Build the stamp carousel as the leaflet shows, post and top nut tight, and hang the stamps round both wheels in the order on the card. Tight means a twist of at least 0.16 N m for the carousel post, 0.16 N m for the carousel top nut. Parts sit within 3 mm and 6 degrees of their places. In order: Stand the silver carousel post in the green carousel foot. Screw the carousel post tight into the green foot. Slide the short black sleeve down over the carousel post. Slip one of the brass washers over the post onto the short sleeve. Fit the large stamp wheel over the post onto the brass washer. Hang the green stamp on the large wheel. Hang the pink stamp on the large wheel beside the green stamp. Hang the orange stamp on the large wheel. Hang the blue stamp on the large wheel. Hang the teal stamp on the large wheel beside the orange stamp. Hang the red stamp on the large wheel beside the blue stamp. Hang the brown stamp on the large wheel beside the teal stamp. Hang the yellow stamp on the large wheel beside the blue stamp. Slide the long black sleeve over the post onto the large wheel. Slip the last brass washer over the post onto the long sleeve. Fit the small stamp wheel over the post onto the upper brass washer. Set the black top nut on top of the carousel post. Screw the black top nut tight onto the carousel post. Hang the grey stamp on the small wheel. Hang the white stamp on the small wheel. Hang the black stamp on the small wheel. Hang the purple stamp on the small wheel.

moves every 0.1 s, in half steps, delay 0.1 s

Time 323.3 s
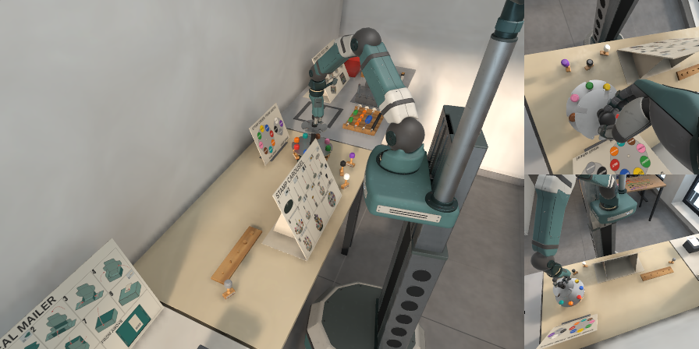C537 R562721652505580560493560420026t514524624i524564625m507566625e585611578

R490500507500614500500
R491500510500616500500m499493498
R493500512500618500500
R495500514500620500500
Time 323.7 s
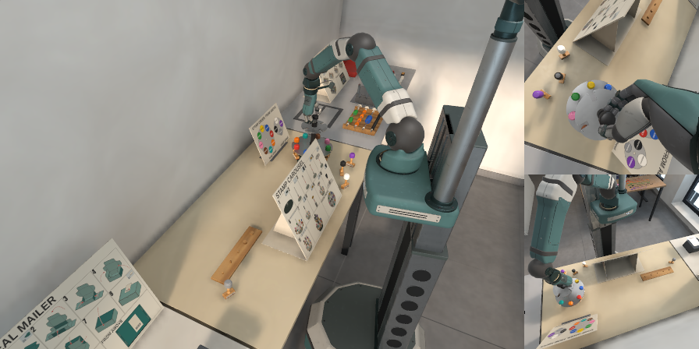C537 R561721653546580538439560449025t514525624i524564625m506566625e583617581

R499500514500622500500
R503500514502622500500
R507502514502624500500
R509502513500624500500
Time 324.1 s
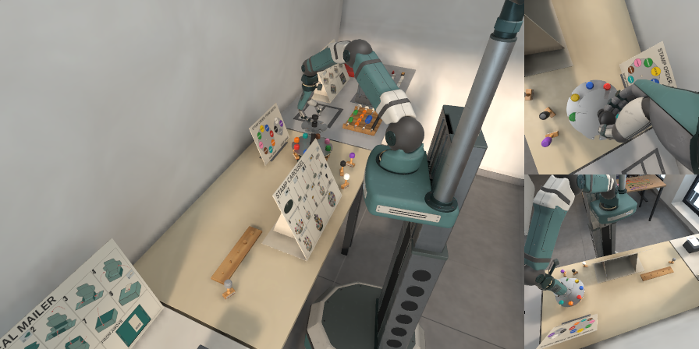C537 R561721653560580490421560513025t515525624i523564625m506566625e583623585

R511502511500624500500
R516502509500626500500
R518500505500626500500
R518500501500626500500
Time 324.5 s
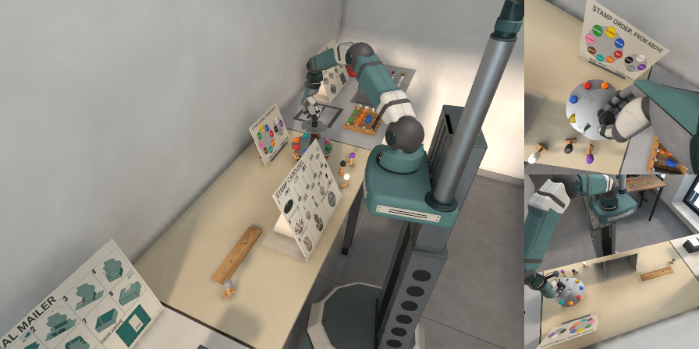C537 R561721654525580445467560573025t516525624i524565625m506566625e587625587

R516502497500624500500
R516502495500624500500
R515500491500622500500
R513500489500620500500
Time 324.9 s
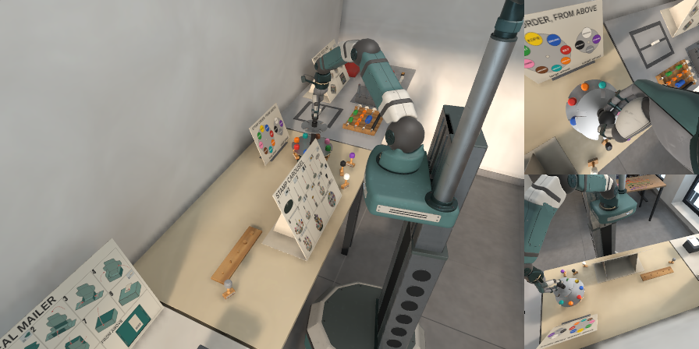C537 R562721655480580443527560575025t516525624i524564625m506566625e591619586

R511502487500618500500
R507502486500618500500
R505500484498616500500
R503500484498614500500t499508499
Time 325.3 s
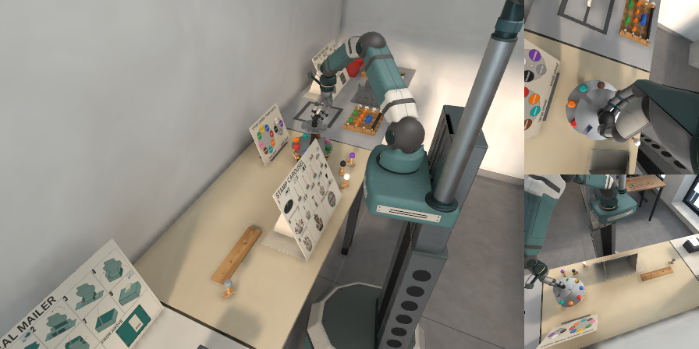C537 R563721654444580477574560531025t516525624i524564625m506565625e592612582

R499500484500612500500
R497500486500612500500
R493502486498612500500
R491500487498608500500
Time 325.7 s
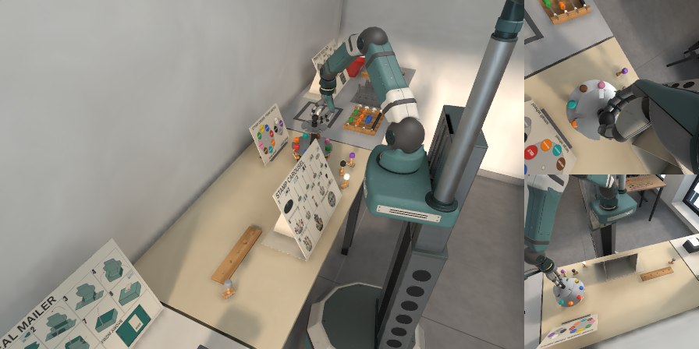C537 R563721653444580524574561470025t514525624i524564625m506565625e591609578

R490500491500592500500
R492502494500572500500
R494500498500542500500
hold
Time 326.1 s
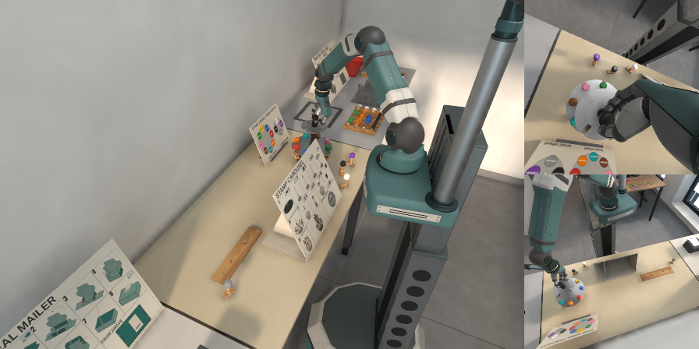C537 R562721652467580551544561434025t514524624i524564625m506565625e588608577

hold
R500500500
hold
Rt501507498i500495499m500495498
Rt500502500i500499500m500498500
Rt500499500i500501500m500501500
Rt500497500i499503500m500504500
Rt500495500i500505500m500506500
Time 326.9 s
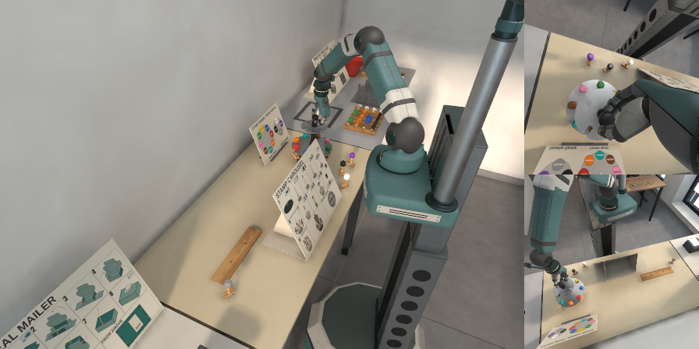C537 R562721652468580552542561432028t514523624i524566626m506567626e588608577

Rt501494500i500508500m500507500
Rt501498500i500506500
R500500500t501501500
R500500500500496500500
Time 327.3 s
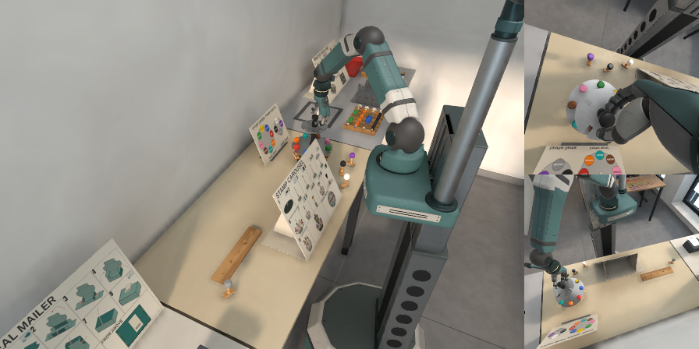C537 R562721652468580551542560432039t515519624i524573626m506573626e588608577

R502500502500472500500
R506500504500442500500m501500500
R508500508500416500500
R507500510500400500500
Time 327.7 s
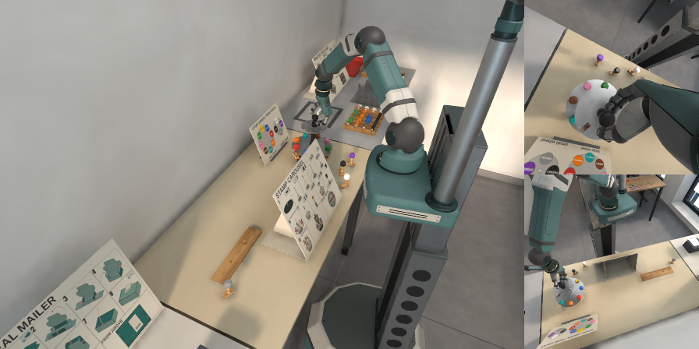C537 R563722653452580537563560451038t515520624i524573626m507574626e590608578

R503500510500392500500
R501500510500388500500
R499500512500388500500
R497500512500388500500
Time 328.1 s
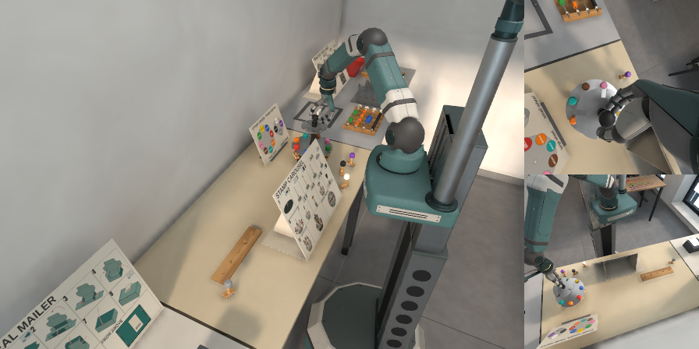C537 R563722653440580493579560509038t515520624i524573626m507574626e592612581

R495500512500386500500
R493500510500384500500
R490500507502382500500
R488500505502380500500
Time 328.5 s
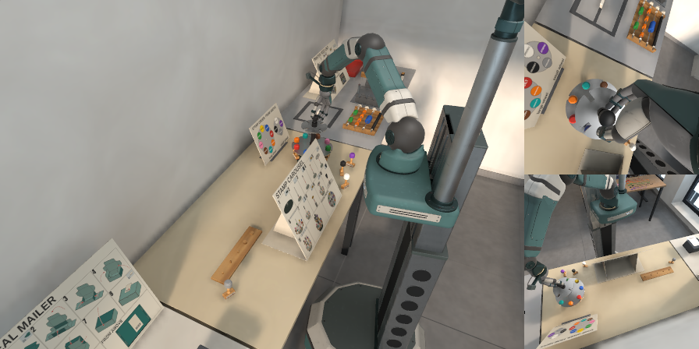C537 R562722654464580451547560564038t515520624i524573626m507574626e592618585

R488500503500380500500
R488500501500378500500
R488500499500378500500
R488500495500378500500
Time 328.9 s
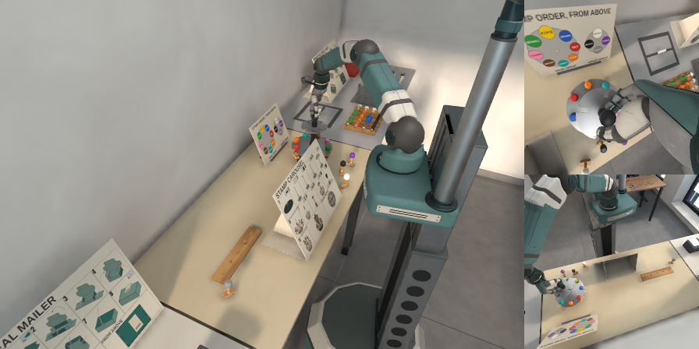C537 R562722654513580441482560578038t515520624i524573626m507574626e588623587

R488498493500376500500
R489500489500376500500
R491500487500376500500
R495500488500376500500
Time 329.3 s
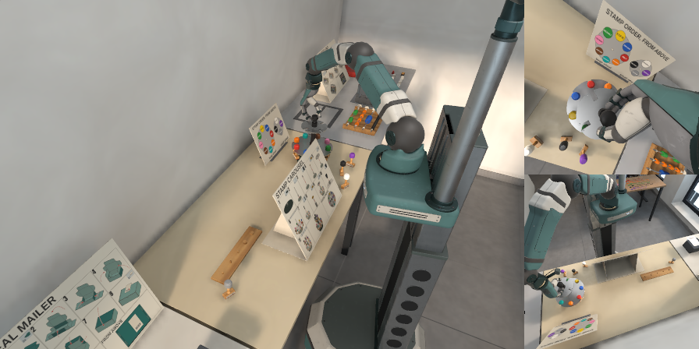C537 R561722653554580473429560536038t515520624i524573626m507574626e584624586

R501500488500376500500
R503500488500378500500
R503498486500380500500
R505498488500382500500
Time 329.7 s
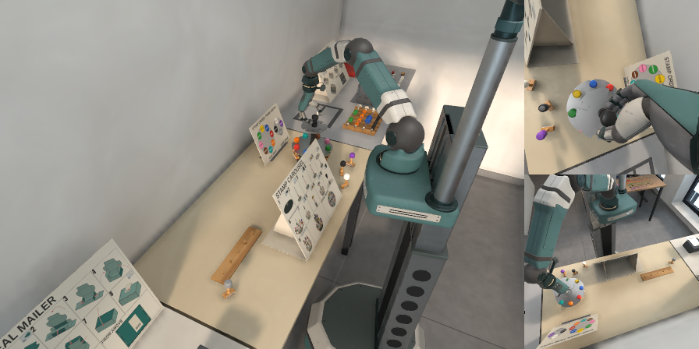C537 R561722653555580524426560469038t515520624i524573626m507574626e583618582

R509500488498382500500
R510500493498384500500t500505500i500495500m500494500
R510500495500386500500
R512500497500390500500i500494500m500494500
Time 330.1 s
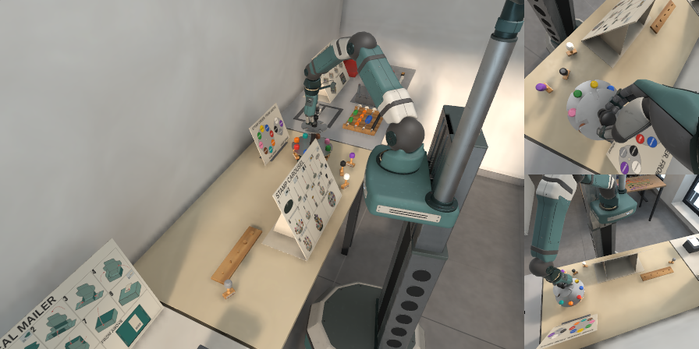C537 R562722652520580557473560425031t515523624i524570626m507569626e584612579

R510500499500406500500t500499500i500494500m500494500
R506500500500428500500i500494500m500494500
R502500500500458500500i500494500m500499499
Ri500496500
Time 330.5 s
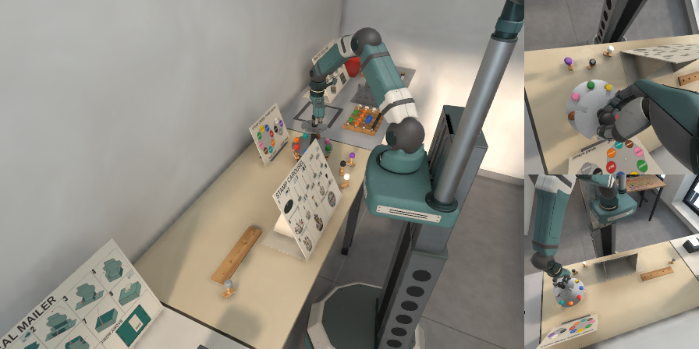C537 R562722652489580559515560422028t516522625i524564626m507565626e586609577

Rt500505499i500497499m500497499
R502500502500506500500t500509499i499496498m499494499
R498500502500530500500t500511498i499494498m499494498
R494500502500560500500t500509498
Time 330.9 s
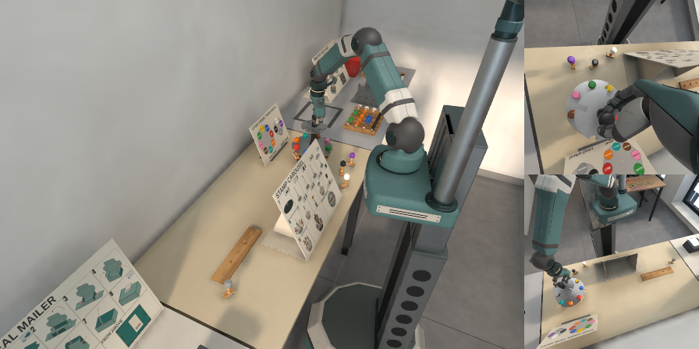C537 R562721652493580560509560421025t515524624i524564626m506565626e586609577

R490500503500588500500t502510498i499494498m500493498
R490500505500604500500
R490500507500614500500
R491502510500618500500t502509498
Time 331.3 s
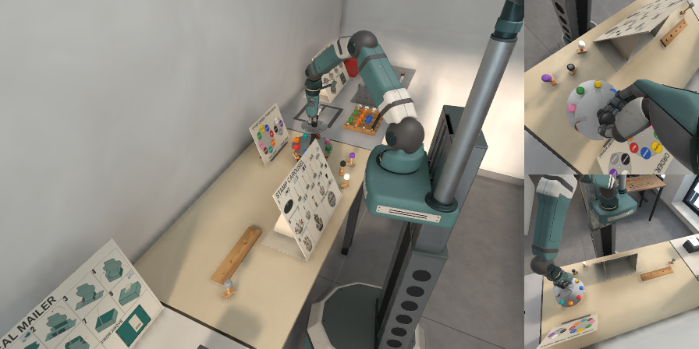C537 R561721652537580547451560437025t515525624i524564626m506565626e583614579

R493502512500620500500
R497502512500620500500
R501502514500620500500
R503502514500622500500
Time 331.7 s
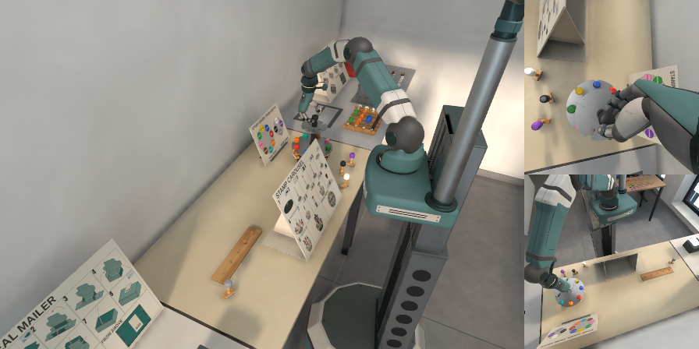C537 R560721653559580510421560486025t515525624i524564626m506565626e582621583

R507502512500624500500
R509502511500626500500
R514502509500626500500
R516502507500626500500
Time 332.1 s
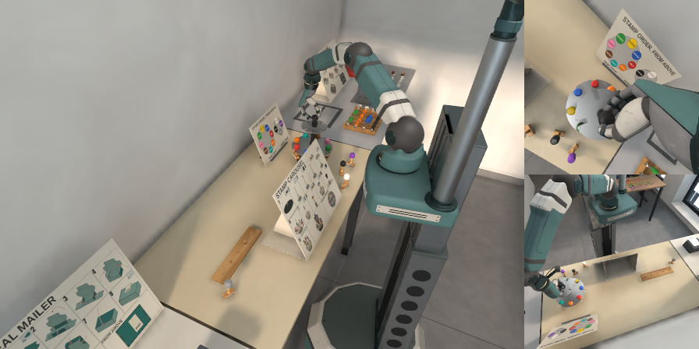C537 R561722654546580461439560552025t515525624i524564626m506565626e585625587

R516502503500626500500
R516502501500626500500
R516502497500624500500
R514502493500622500500
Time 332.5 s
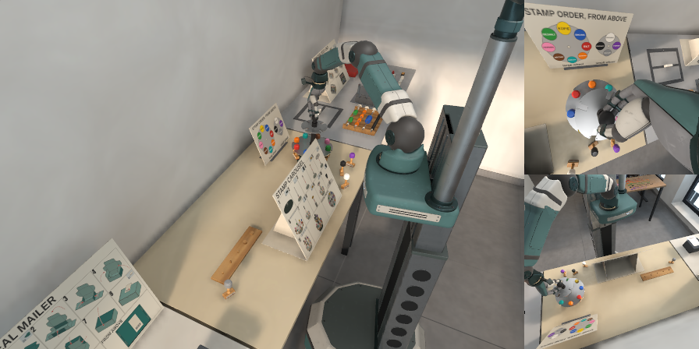C537 R562722655499580440501560580025t516525624i524564626m506565626e589622587

R515502491500622500500
R513502489498622500500
R509502486498620500500
R507500486500618500500
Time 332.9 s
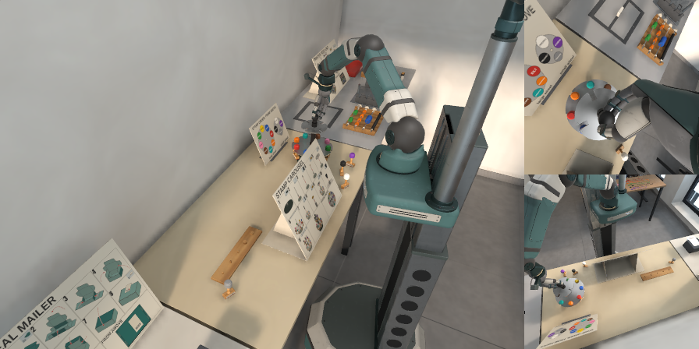C537 R563722654454580461561560552025t516525624i524564625m506565626e592616584

R505500484500616500500
R501500484500616500500m500492496
R499500486500614500500
R497500486498612500500
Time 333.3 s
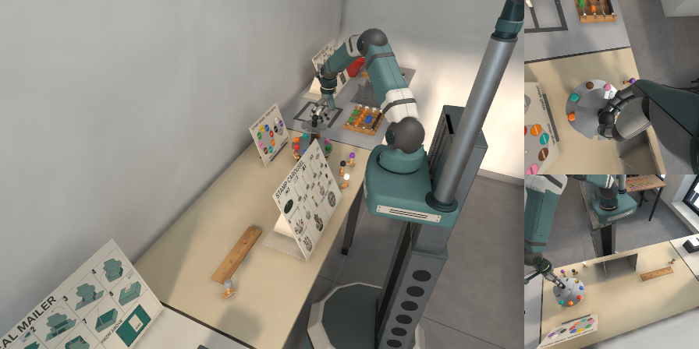C537 R563722653440580507579560492025t516525624i524564625m506565625e592610580

R493500488498610500500
R491500489500608500500
R492500492500594500500
R494500496500572500500
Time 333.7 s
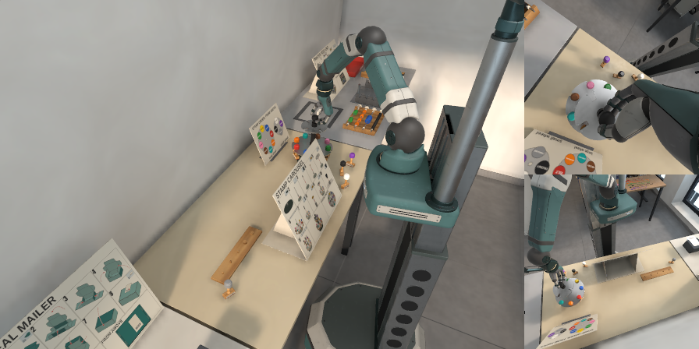C537 R562722652459580545553561441025t516525624i524564625m506565625e589608578

R496500498498542500500
Rt500508499i499495499m500493498
Rt500507499
Rt501506499i499496499m500494498
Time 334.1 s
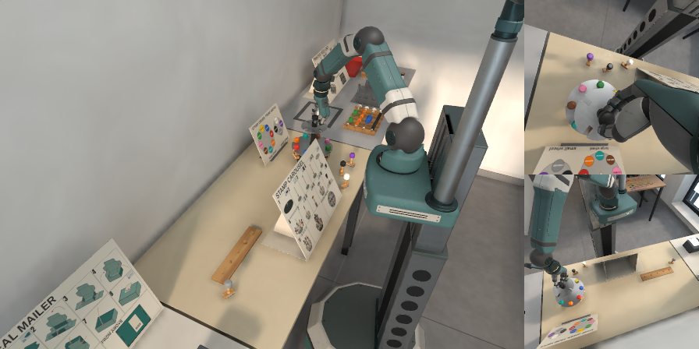C537 R562722652468580551542560432026t515524624i524564626m506565625e588609577

Rt501505499i499497499m500496498
Rt500502500i500499500m500499500
Rt500499500i500501500m500501500
Rt500497500i500503500m500503500
R500500500500500500500t500495500i500505500m500505500
R500500500t500494500i500509500m500508500
R500500500t500498500i500507500m500506500
Rt500501500i500503500
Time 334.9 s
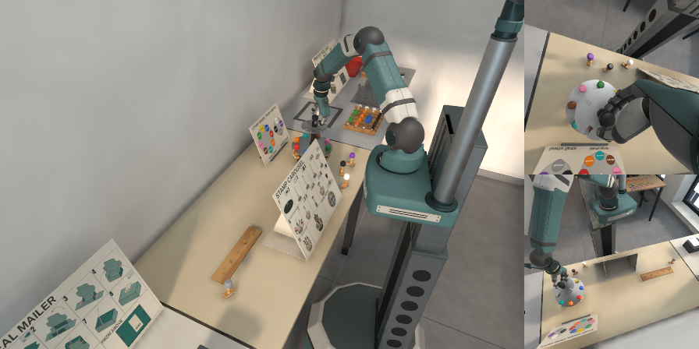C537 R562722653468580551542560432038t515518624i524572626m506572625e588609578

R500500500500496500500
R502500502500470500500
R504500504500442500500
R508500506500416500500
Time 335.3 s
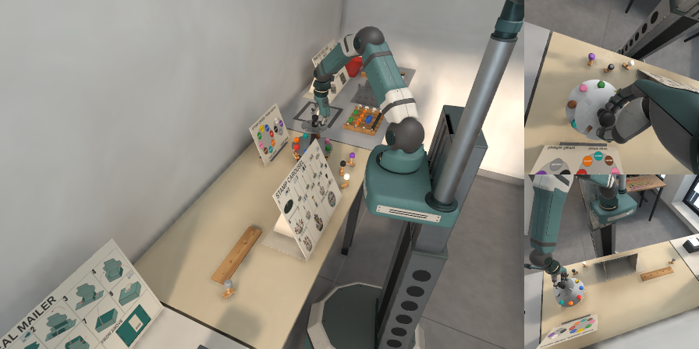C537 R562722653462580546551560438038t515520624i524573626m506574625e589609578

R508500508500400500500
R505500510500392500500
R501500512500390500500
R499500512500388500500
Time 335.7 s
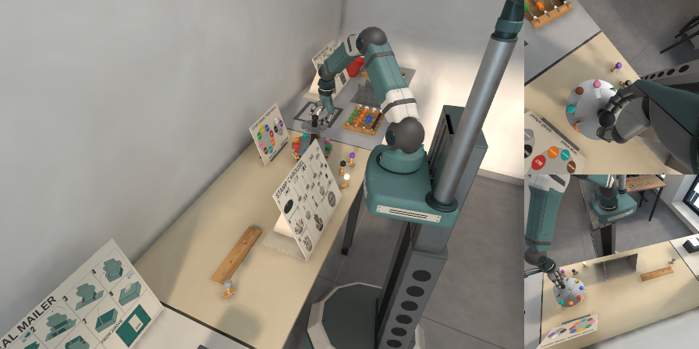C537 R563722653441580510579560485038t515520624i524573626m506574625e592611580

R497500512500386500500
R495500512502386500500
R493500510502384500500
R492500508500382500500
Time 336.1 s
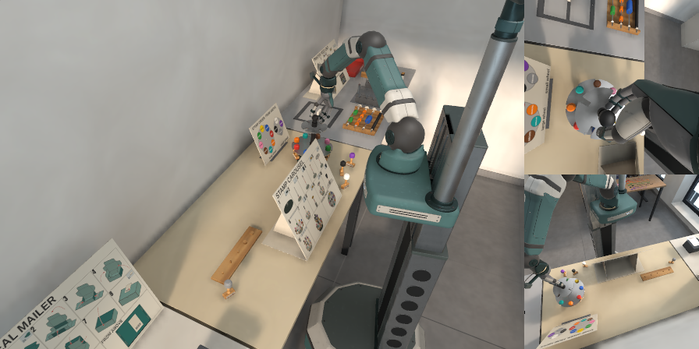C537 R562722654451580465565560547038t515520624i524573626m506574625e592616584

R490500507500382500500
R488500505500380500500
R488500501500378500500
R488500497500376500500
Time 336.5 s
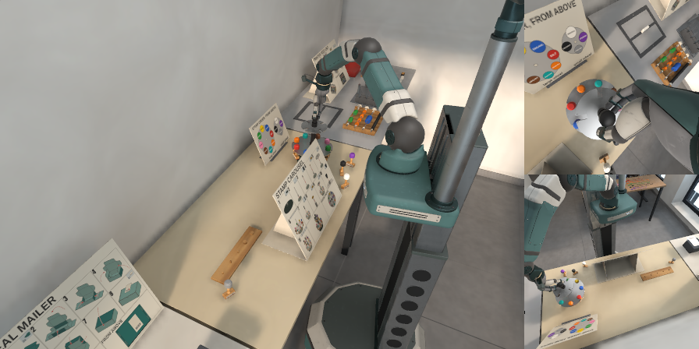C537 R562722654501580440499560580038t515520624i524573626m506574625e589623587

R486500495500376500500
R488500493500376500500
R491500489500376500500
R493498488500376500500
